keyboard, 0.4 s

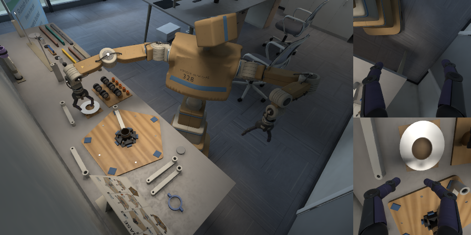R -512 968 858, 2 100 2, 83 -2 55, 52, tips 0 -34 146, 0 34 147. L 544 883 626, 0 100 0, 97 0 -24, 126, tips 0 75 146, 0 -74 147. Base. Camera 1067, 7 76 64, 100 -9 0

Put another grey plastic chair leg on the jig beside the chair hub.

B -41 -94 3.5
